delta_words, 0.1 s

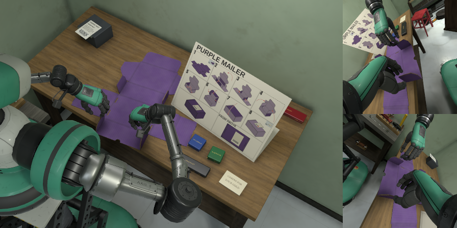R -119 1209 715, 0 100 -1, -79 1 61, 27, tips 15 26 124, 21 68 126, 4 68 125, -12 69 122, -28 71 109. L -296 1211 789, 1 100 1, -99 0 14, 28, tips 15 -26 124, 21 -68 125, 4 -68 126, -12 -69 122, -28 -70 109. Base. Camera 2103, 0 84 54, 100 0 0

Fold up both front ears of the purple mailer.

R right 6 down 7 near 1 ccw 9 tipleft 1 open 4t500498500i500501500m500502500r500501500l500501500 L left 5 down 7 away 4 cw 9 open 4t500502500i500499500m500499500r500498500l500499500 B500500500
